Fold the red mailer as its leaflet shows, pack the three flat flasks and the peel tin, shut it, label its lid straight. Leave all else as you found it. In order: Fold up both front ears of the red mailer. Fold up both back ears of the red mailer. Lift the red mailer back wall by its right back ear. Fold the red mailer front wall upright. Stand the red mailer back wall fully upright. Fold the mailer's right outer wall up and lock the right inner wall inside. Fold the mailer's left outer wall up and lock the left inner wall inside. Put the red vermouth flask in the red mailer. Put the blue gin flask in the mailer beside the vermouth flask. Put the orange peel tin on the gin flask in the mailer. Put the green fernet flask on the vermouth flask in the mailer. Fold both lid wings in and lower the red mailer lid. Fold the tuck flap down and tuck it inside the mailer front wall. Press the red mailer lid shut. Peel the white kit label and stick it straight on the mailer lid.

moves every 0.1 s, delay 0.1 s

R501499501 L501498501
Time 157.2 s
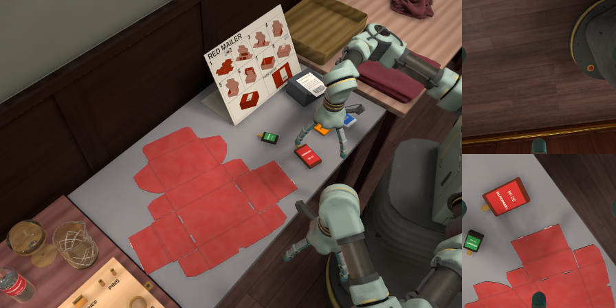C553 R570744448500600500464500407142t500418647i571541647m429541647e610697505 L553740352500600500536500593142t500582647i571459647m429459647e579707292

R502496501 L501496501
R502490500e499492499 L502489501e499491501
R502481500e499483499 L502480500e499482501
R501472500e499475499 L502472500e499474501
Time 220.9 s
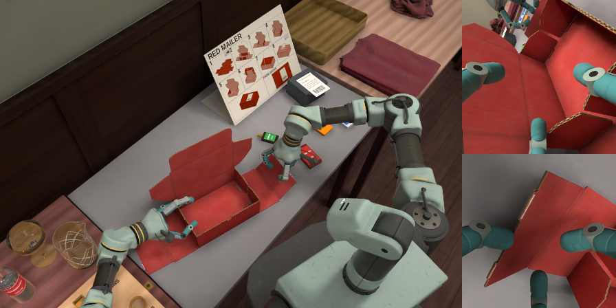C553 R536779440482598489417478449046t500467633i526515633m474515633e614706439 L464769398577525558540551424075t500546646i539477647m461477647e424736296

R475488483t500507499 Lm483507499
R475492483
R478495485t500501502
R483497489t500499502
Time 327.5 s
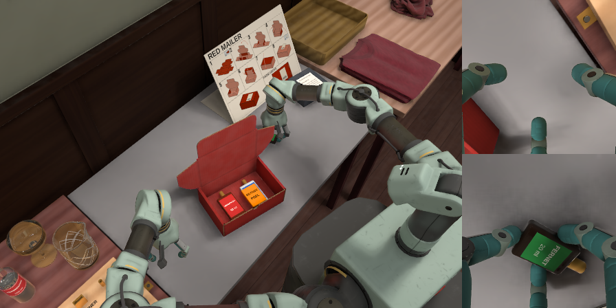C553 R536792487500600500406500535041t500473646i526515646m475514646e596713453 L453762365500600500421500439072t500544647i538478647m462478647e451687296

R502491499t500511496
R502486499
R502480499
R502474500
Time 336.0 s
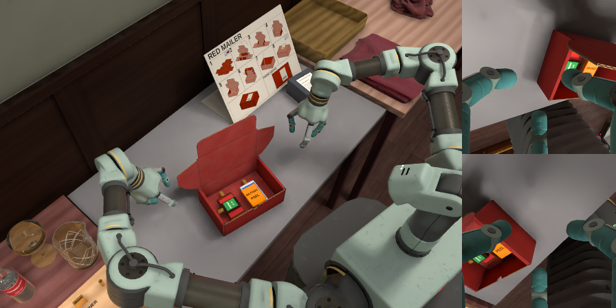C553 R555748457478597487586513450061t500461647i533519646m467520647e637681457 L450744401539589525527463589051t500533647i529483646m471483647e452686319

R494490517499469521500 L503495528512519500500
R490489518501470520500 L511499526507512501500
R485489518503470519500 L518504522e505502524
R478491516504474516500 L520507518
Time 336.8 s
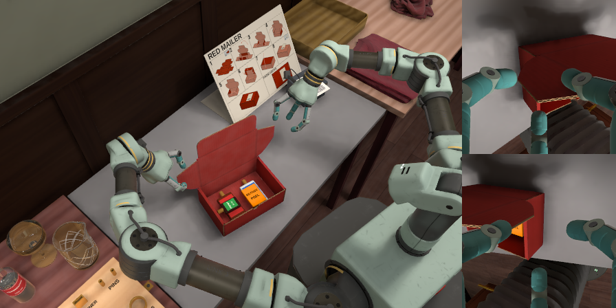C553 R540744465458587473590544501061t500461647i533519646m467520647e633689459 L459747415543587526538457582051t500533647i529483646m471483647e455689332

R477508487e476501500
R481507488499501500500e478502500
R486505490
R492503493
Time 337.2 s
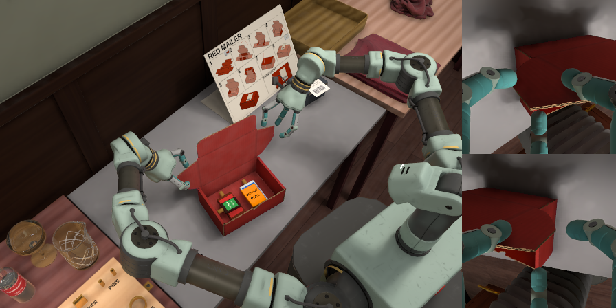C553 R532747461458586473590544500061t500461647i533519646m467520647e626690459 L460748416543587526538457582051t500533647i529483646m471483647e455689332

R497501497
hold
hold
hold
Rt500505500i496498500m504497500 Lt500495500i496502500m504503500
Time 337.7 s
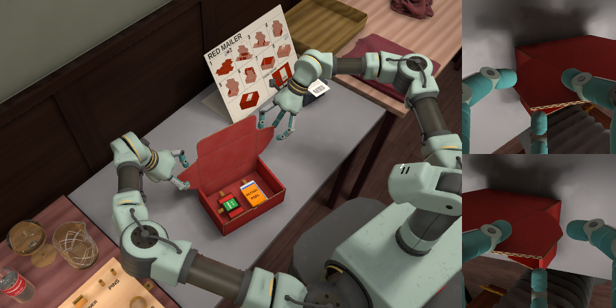C553 R531748460458586473590544500061t500461647i533519646m467520647e625690459 L460748416543587526538457582051t500533647i529483646m471483647e455689332

hold
Rt500505500i496498500m504497500 Lt500495500i496502500m505503500
Rt500505500i496498500m504498500 Lt500495500i496502500m505502500
Rt500505500i496498500m504498500 Lt500495500i496502500m505502500
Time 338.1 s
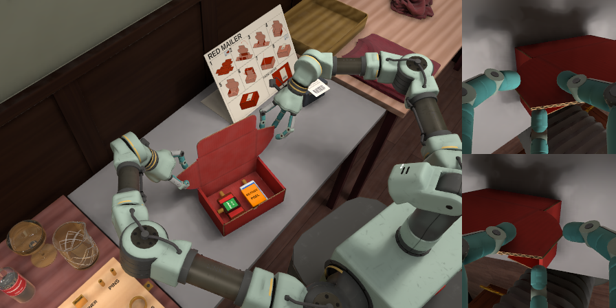C553 R531748460458586473590544500049t500468647i529517646m472516646e625690459 L460748416543587526538457582038t500527647i524486646m477486647e455689332

Rt500505500i496497500m504498500 Lt500495500i496502500m505503500
Rt500505500i496497500m504498500 Lt500495500i496502500m505503500
Rt500505500i496497500m504498500 Lt500495500i496502500m505503500
Rt500505500i496498500m504498500 Lt500495500i496502500m505503500
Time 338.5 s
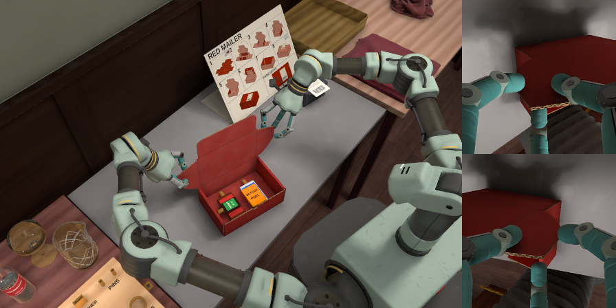C553 R531748460458586473590544500039t500474647i524514646m476514646e625690459 L460748416543587526538457582028t500521647i520488646m482489647e455689332

Rt500505500i496498500m504498500 Lt500495500i496503500m505503500
Rt500505500i496498500m504498500 Lt500495500i496503500m505503500
Rt500505500i496498500m504497500 Lt500495500i496503500m505503500
Rt500505500i496498500m504497500 Lt500495500i496502500m505503500
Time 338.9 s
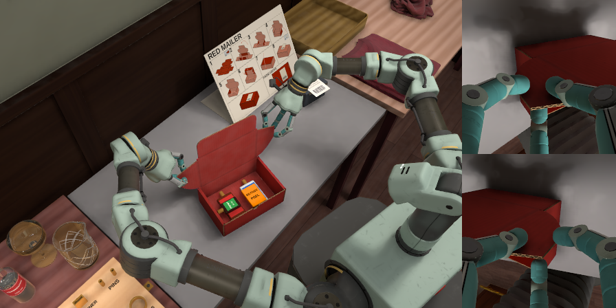C553 R531748460458586473590544500028t500480647i520512646m480512647e625690459 L460748416543587526538457582016t500515647i516491646m487492647e455689332

Rt500505500i496498500m504497500 Lt500495500i496502500m505503500
Rt500505500i496498500m504498500 Lt500495500i496502500m505503500
Rt500505500i496498500m504498500 Lt500495500i496503500m501501499
Rt500505500i496497500m504498500 Lt500494500i496503500
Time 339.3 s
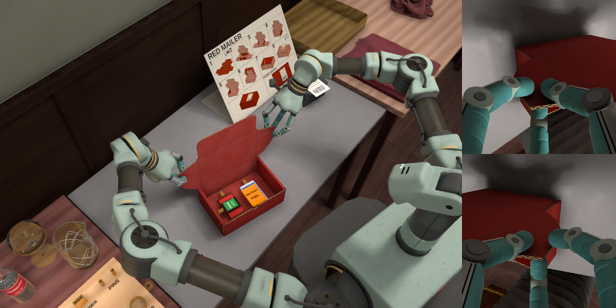C553 R531748460458586473590544500017t500486647i516509647m485509647e625690459 L460748416543587526538457582007t500510647i511493647m490494648e455689332

Rt500506500i496497500m504498500 Lt500494499i496503500
Rt500506500i496497500m504498500 Lt500495499i495502500
Rt500506500i496498500m504497500 Li495502500
Rt500505499i495498500m505497500 Li498501499m503502499
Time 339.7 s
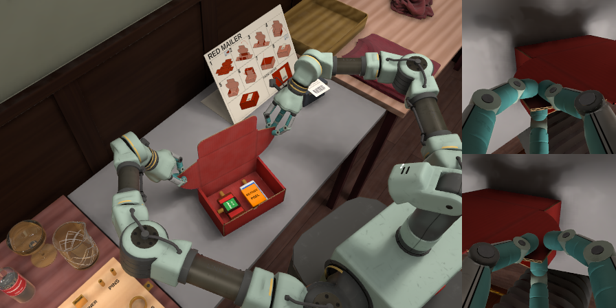C553 R531748460458586473590544500007t500492647i511506647m489507647e625690459 L460748416543587526538457582003t500507648i507495648m489493647e455689332

Rt500504499i495498500m501500500 Lt500493496i493504495m509505495
Ri495497500m500500499 Lt500488493i487508490m515509491
Ri495497500 Lt500485491i484510488m518510488
Rt500505497i496497497m506496497 Li485509489m517510489
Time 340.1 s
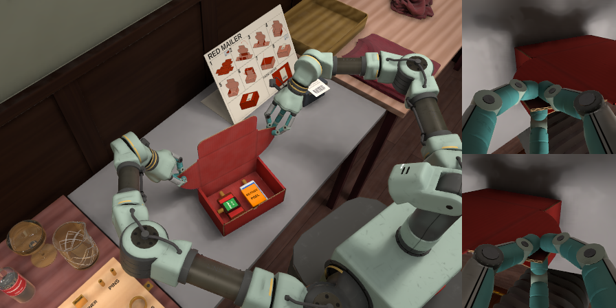C553 R531748460458586473590544500003t500493648i507504648m488507647e625690459 L460748416543587526538457582000t500505647i506496646m490494646e455689332

Rt500510495i491494493m513492494
Rt500514492i485491489m518489490
Rt500513493i487492491m516491491
R502498497499502499500t500510494i490494493m513493492 L502498497499497500500
R503498495498506498500 L504498494497493498500
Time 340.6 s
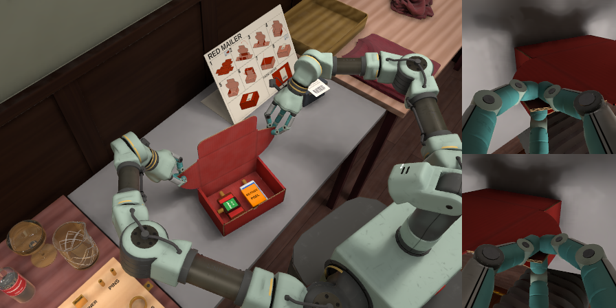C553 R531748460458586473590544500000t500494647i506504646m490506647e625690459 L460748416543587526538457582000t500505647i506496646m490494646e455689332

R504498491495512496500 L506498490494486496500
R506499487492518495500t500510495 L509498486491480494500
R507499485490522493500 L511498486489476493500
R506499484489524493500 L513498487488475492500
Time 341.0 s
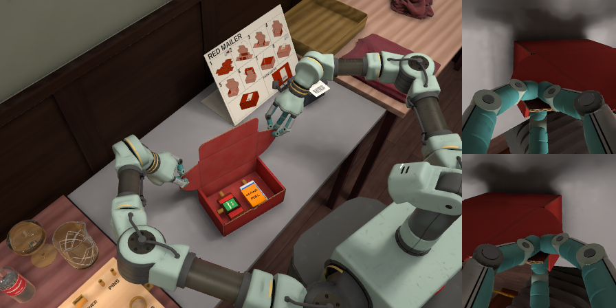C553 R533748457458587473590538481000t500495646i507504646m491507647e628690459 L462748412542587527519463591000t500505646i507496646m491493646e453688326

R504499485489524493500m512491493 L514498490488475492500m515512490
R503499485488524493500t500510494i487493492m512489492 L515498492488475492500
R501499484488523493500t500511494i485492491m514487491 L517499494488474491500t500488493
R500499484488523493500t500513493i483491489m515486489 L518499495488474491500
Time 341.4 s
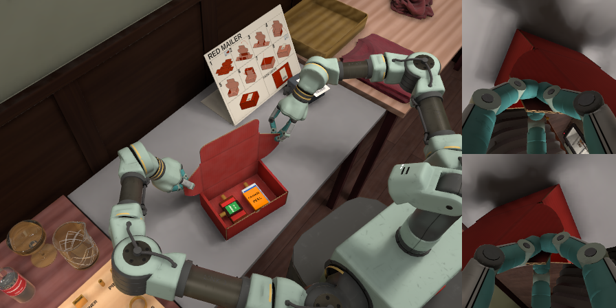C553 R534748452458587474582525449000t500496646i508504646m492508647e630689459 L466748408541587527485477596000t500504646i508497646m492492646e452687322

R499500484488524492500 L519499497487475491500
R497500484488524492500m516487489 L518500498487475491500e502494504
R496500485488524492500 L518500500487475491500m515513489
R495501485488523493500 L518500501488475491500
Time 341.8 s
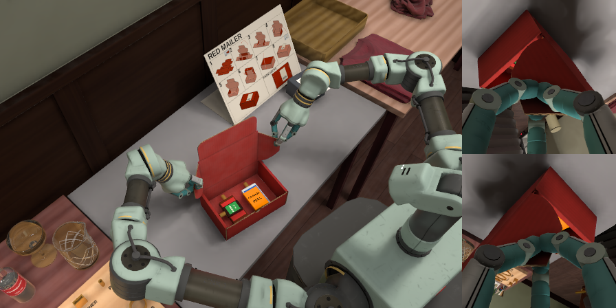C553 R534747446458587474561506421000t500496646i508503646m491508647e629688459 L472747407542587527448498586001t500504646i507497646m491491647e453685321

R494501486488523493500e490496499 L519500503487475491500
R493501486488523493500m517486488e488496499 L518500504487475491500m517513488
R491501487488524492500 L519501505488476492500
R490501487488524492500 L520502504490477493500i485509490
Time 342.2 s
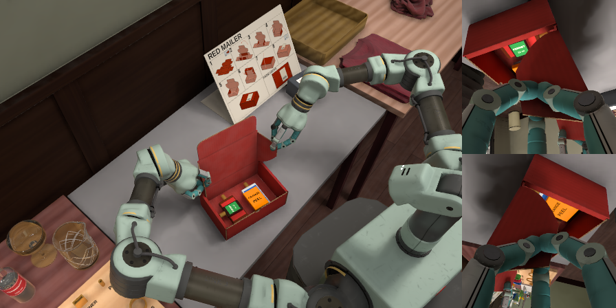C553 R531747442458587474534489407001t500496646i507503646m490509648e626686459 L478748408541587527424516563002t500505646i506496645m489490648e453683322

R490503486489522494500m518486487 L521507498495482495500
R492505483492518497500 L522515489501489499500
R498510481498513500500 L521523481507495504500
R505515477504507504500 L519529478511499507500
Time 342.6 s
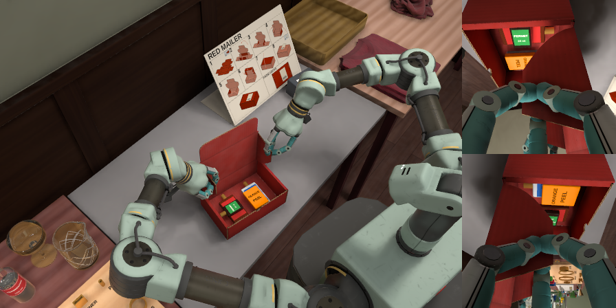C553 R529750437456587477509478403002t500496646i506504646m489510649e623685458 L484751405537587534414517548002t500503645i504494645m486492648e452683317

R511520476509502507500 L515534477513501508500
R513525477511500508500 L511538479513502508500
R513528481511499508500 L508537483511503508500
R513530484511498508500 L506531488509503507500
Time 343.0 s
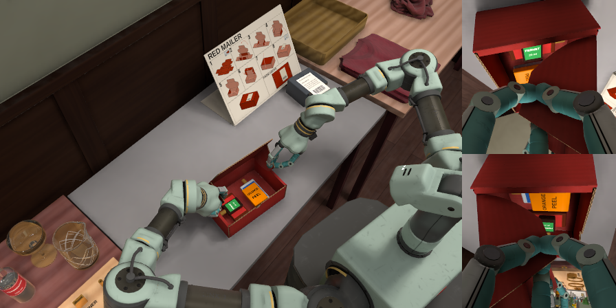C553 R532757430450586488507491401001t500496646i506504646m489509649e626687459 L488761398529584547413502550001t500503645i504494645m487492648e450689307

R512527488510497508500 L504521493507503505500
R510522491509497507500 L502512496
R507514495507498505500
hold
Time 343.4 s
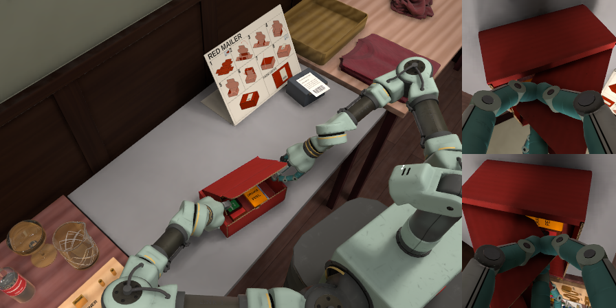C553 R536767426442582498510504401001t500496646i505505646m489508649e628696460 L489768396526581552415494552002t500504646i506495645m487492648e450693305

R502503498501499500500i486491490
hold
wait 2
Lt500494496i491507494m514510491
Lt500506499i502501498m505504495
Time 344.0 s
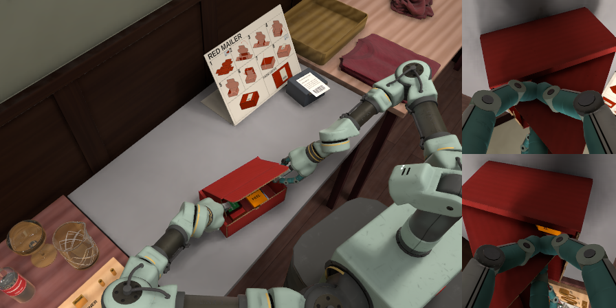C553 R536768426442581499511507401001t500495646i506504646m488507648e628697460 L488769396526581552415493552002t500505646i506496645m487492648e450693305

Lt500513501i509496501m498500498
Lt500512501i509495501m497499498
Lt500511501i508494502m496499499
Lt500504500m497499500
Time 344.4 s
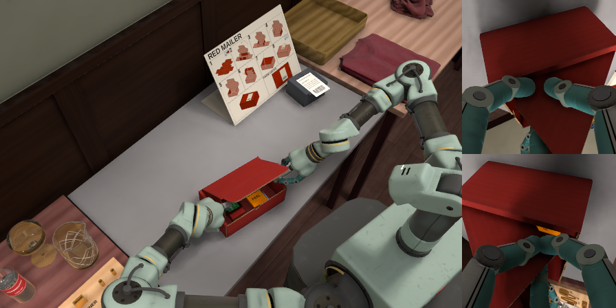C553 R536768426442581499511507401001t500495646i506504646m488508648e628697460 L489768396526581552415494553020t500518646i515491646m485491646e450693305

Li502499501m499500501
L502499499t500499500
L505496495
L508491490499499500500e501493496
L512485482497498499500
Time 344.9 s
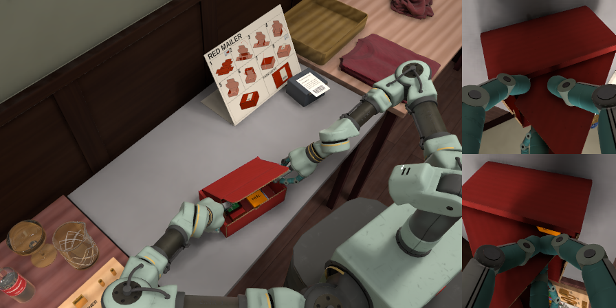C553 R536768426442581499511507401001t500495646i506504646m488508648e628697460 L489768395526581552415494553021t500518646i516491647m484491647e450692303

L513482476496497498500
L504481469494497496500e503498473
L492481464491498494500e504502465
L478483462488500493500e505501465
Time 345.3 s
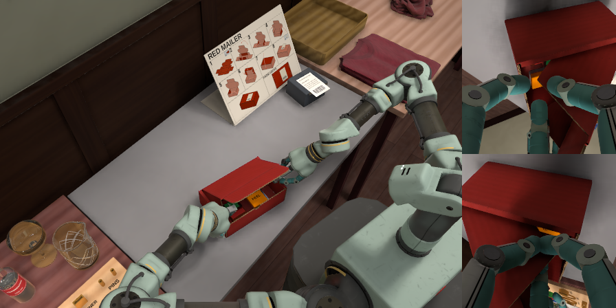C553 R536768426442581499511507401001t500495646i506504646m488508648e628697460 L492762386527583548413500549020t500518646i516491647m484491647e451690293

L472482466486502493500
L475472479487505498500
L483460493487509504500
L492448506488512511500
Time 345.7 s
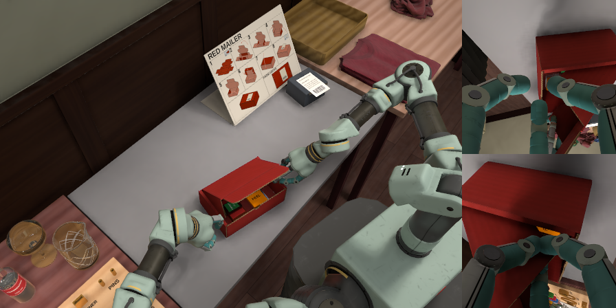C553 R536768426442582499511507401001t500495646i505504646m488508648e628697460 L482754375533588533415513551020t500518646i516491647m484491647e452686288

L499444514489513513500e506451541
L511452521491510512500
L521465526492507509500
L532480533493503505500
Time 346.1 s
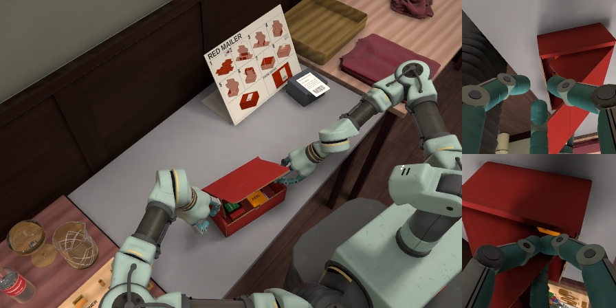C553 R536768426442582499511507401001t500495646i506504646m488508648e627697460 L482736380523596517422508562020t500518646i516491647m484491647e455670303

L539489538493500503500
L545495541494498501500
L546496542494497501500
L546496541495497501500e525486563
